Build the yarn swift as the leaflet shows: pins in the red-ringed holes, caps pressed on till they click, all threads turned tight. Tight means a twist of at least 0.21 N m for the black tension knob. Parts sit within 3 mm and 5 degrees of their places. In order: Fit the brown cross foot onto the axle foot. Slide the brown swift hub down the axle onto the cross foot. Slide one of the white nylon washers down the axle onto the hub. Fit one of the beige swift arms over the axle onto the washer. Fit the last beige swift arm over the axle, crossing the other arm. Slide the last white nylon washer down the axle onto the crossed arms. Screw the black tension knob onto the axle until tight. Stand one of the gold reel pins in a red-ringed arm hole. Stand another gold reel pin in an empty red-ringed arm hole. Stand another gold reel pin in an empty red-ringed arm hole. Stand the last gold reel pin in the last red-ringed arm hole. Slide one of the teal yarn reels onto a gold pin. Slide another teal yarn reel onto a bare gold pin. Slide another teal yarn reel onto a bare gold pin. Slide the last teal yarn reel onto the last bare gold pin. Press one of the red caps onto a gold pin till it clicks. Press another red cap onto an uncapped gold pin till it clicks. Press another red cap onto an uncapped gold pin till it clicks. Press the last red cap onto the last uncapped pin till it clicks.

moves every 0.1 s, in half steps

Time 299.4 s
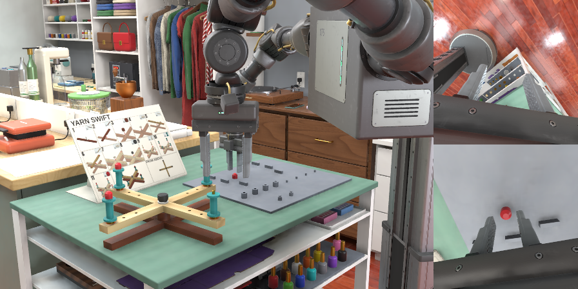C514 R515642715500600500574500433035e552524701 L503570471500600500401500517060e523480417

R501506499
R501514499
R500524500
R497528500
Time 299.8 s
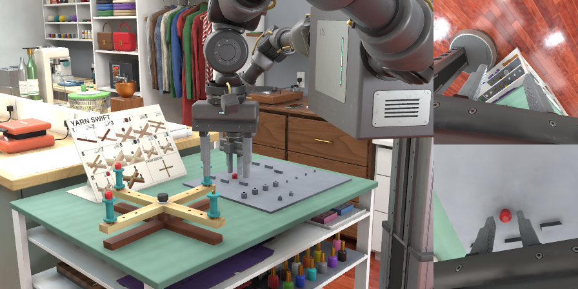C514 R515645715500600500574500433035e550525701 L503570471500600500401500517060e523480417

R500526500
R500518500
hold
R500502500
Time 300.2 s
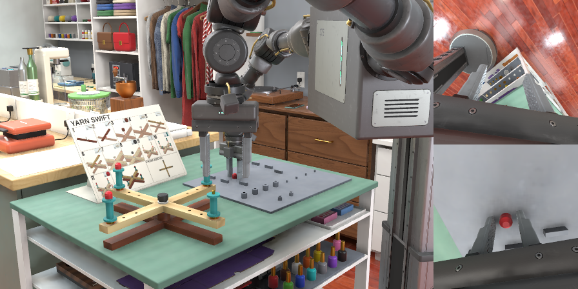C514 R515648715500600500574500433035e547527700 L503570471500600500401500517060e523480417

hold
hold
hold
R500500500500502500465
hold
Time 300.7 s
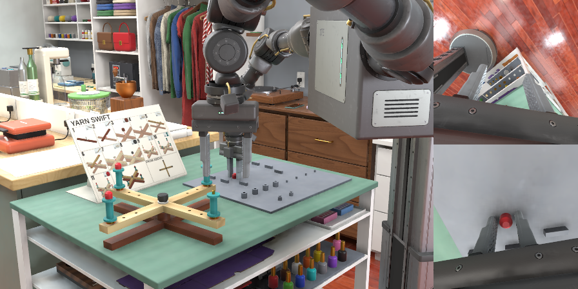C514 R515649715500600500574500432022e547527700 L503570471500600500401500517060e523480417

hold
hold
R501492499
R501478499
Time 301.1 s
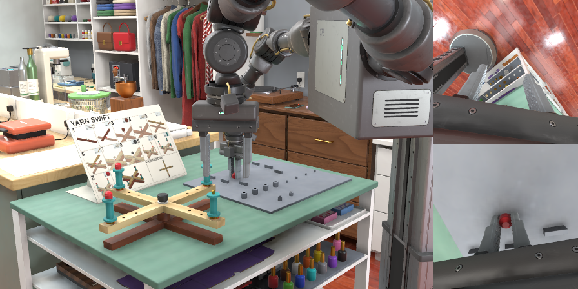C514 R515648715500600500574500432018e548527700 L503570471500600500401500517060e523480417

R499458496
R499434487
R496422465
R493424434
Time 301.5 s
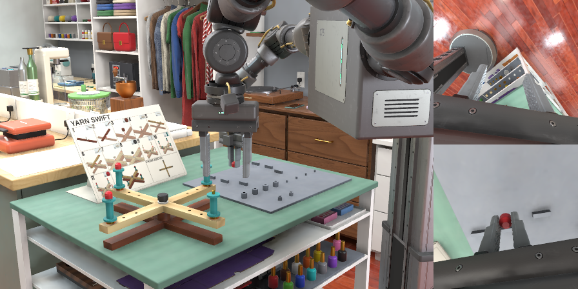C514 R514634710500600500574500432018e556521702 L503570471500600500401500517060e523480417

R487434408499498499500
R484446394
R481458388
R481466383
